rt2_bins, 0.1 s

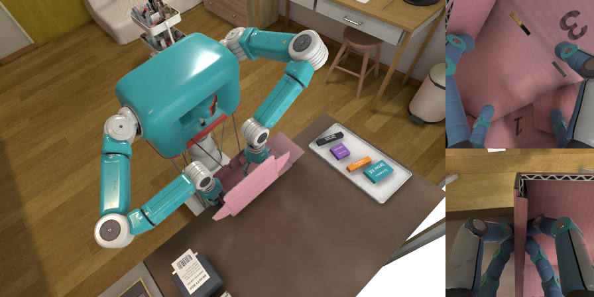R 328 -148 801, 1 15 -99, 76 64 10, 10, tips 0 -10 118, 13 0 119, 0 13 119, -12 0 121. L 363 37 843, 0 0 -100, 6 100 0, 95, tips 0 54 123, 64 0 122, 0 -55 123, -64 0 122. Base. Camera 741 -309 1739, -49 28 -82, 66 74 -14

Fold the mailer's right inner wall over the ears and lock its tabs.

0 128 128 128 128 128 128 255 128 128 128 128 128 128 128 128 128 128 128 128 128 125 130 124 130 137 106 128 128 128 128 128 128 128 128 128 129 128 127 128 128 128
